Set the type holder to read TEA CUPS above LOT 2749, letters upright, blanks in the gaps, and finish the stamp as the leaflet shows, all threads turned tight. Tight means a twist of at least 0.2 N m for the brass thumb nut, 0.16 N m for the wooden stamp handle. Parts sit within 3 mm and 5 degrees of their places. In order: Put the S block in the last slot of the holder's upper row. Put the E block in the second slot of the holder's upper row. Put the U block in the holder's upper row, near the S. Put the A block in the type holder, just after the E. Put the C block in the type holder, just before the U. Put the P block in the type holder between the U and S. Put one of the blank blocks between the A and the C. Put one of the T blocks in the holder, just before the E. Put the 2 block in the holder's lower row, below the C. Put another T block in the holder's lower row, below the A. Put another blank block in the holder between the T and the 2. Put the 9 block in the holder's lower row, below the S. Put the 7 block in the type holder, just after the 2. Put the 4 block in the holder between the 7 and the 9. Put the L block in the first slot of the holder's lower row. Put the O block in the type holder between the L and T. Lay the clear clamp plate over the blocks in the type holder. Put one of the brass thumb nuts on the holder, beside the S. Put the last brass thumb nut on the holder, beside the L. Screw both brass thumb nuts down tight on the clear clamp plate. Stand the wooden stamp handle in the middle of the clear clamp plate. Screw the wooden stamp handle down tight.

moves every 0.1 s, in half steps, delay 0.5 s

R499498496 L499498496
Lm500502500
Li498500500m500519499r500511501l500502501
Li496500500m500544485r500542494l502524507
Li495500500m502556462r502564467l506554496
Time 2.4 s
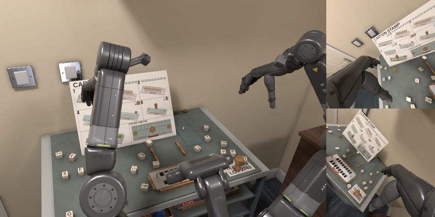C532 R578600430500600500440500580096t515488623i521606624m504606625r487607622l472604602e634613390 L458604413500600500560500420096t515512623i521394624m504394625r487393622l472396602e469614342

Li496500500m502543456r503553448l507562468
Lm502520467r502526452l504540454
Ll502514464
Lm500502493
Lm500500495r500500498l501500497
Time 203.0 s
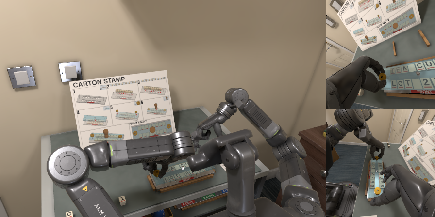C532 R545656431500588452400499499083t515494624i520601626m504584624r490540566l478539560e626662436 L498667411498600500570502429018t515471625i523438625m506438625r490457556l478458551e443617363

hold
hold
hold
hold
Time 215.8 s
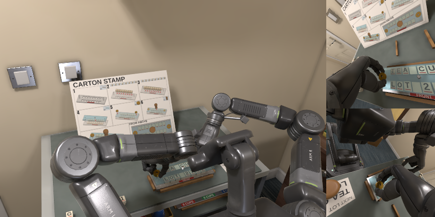C532 R546668430500600499437499422017t515531624i523562625m506563625r490540563l479539557e630628428 L498668411499600501569501428016t515469624i524437625m506438624r490460563l479461557e447606355

R501498498500582500500i498490497m499487494l500501498 L500498500501582498500
R501498498500582500500e487462480 L501498498501580498500
R501498498500582500500t501518494i499493497m499490495r499501499e475480501 L501496498500580500500i498514495r499499499l500499499
R502498501500584500500m499490496l500501499e460486518 L501498498499584502500
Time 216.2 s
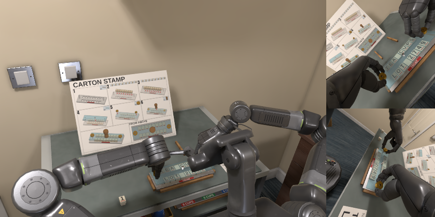C532 R545668430499600500401499489017t515530624i524561625m507562625r490540560l479540554e645623418 L498668411500600501499501400016t515469624i524437625m505439624r490460560l479460554e429623345

R500498500501592498500t501520493i499492497m499489495r499502499e438484532 L501498498498592499500
R500498500501600498500t501522492i498490497m499487494e417486542 L501498498498600499500i497515495r500499499l500499499
R500498500500604500500e401494548 L501498498497604501500
R501498498500608500500t502522492e389486537 L502498496499610502500
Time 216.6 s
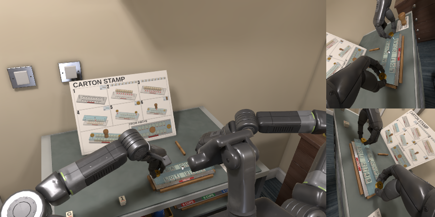C532 R545668430499600500416499555017t515530624i523561625m507562625r491541557l479541552e644613411 L498668411501600502435502424016t516469624i524436626m505439624r490459557l479460552e423637344

R501498498500610500500i499491497 L502498496497612501500
R501498498501610498500e392456490 L502498496497610501500
R501496498501610498500e401458479 L502498496499610502500
R502496496501606498500 L502498496499606502500e570478567
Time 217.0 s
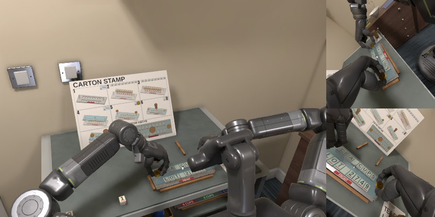C532 R545668430500600501461499592017t515530624i524561625m507562625r490542556l478542551e634611416 L497668411501600501404502472015t516468624i525436625m505438624r490458557l478459552e424642351

R501498498500594500500 L504498497499596502500e560430536
R503498499500582500500e447488485 L504498497501584503500e559382506
R503496499500560500500e461482479 L502496496500560500500e549398495
R501496498502528501500 L500496496500528500500t500479492m501509497r500499500
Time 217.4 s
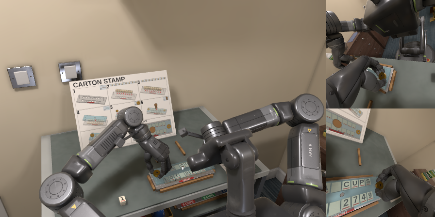C532 R545668430501600501548499588017t515530624i524560625m507562625r490542556l478542551e606603418 L498668412502600500418502558015t516468624i524436626m505438624r490458556l478458551e438646373

hold
hold
Rt503519494i498495498m499489495
Rt503515496i499496499m499491497 Lt501479493
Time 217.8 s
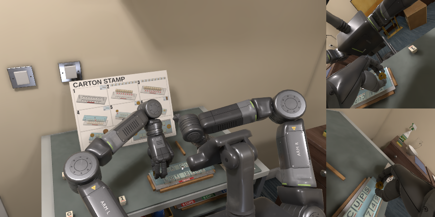C532 R545668430502600500592498540017t514530624i524560625m507562625r490542556l478542551e595599415 L498668411500600499472501596015t516468624i524437626m505438624r490458556l478458551e450627377

R501496498500498500500t501507498i500498499m500496498 L501498498500496500500t500490497i499507498m500505498
R502496496500494500500t499500500i501500500m501500500 L501498498500494500500t500501500i500499500m499500500
R502498496500466500500t500499500m500501500 L501498498502466501500m500499500e485496486
R501498498500426500500t500499500i500501500m500502500 L501498498502426501500t500501500i500498500m500498500
